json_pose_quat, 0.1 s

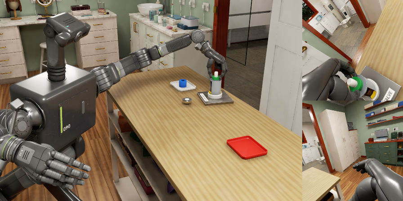R 390 -302 227, 50 65 -58, 87 -42 28, 96, tips 15 -12 123, 21 106 124, 4 106 125, -13 107 122, -28 104 102. L 405 718 128, 0 -1 -100, -97 -24 0, 29, tips 14 -24 124, 24 -68 125, 6 -67 125, -10 -40 62, -21 -39 56. Base. Camera 888 -785 699, -46 79 -41, 87 49 -2
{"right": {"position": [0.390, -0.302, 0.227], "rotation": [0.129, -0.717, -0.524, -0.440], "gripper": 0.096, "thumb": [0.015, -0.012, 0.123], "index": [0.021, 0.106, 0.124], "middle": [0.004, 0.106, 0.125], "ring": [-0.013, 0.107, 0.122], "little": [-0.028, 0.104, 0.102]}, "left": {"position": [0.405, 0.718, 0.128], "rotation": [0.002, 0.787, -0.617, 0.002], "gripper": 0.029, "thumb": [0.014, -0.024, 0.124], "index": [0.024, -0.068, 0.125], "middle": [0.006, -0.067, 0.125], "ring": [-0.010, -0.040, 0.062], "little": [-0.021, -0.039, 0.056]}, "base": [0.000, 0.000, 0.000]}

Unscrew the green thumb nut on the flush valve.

{"right": {"rotation": [0.129, -0.717, -0.524, -0.441]}, "left": {"position": [0.405, 0.717, 0.129], "rotation": [0.002, 0.904, -0.428, 0.003], "gripper": 0.014, "thumb": [0.017, -0.041, 0.120], "index": [0.023, -0.058, 0.123], "middle": [0.006, -0.059, 0.122], "ring": [-0.010, -0.040, 0.059], "little": [-0.021, -0.039, 0.054]}}
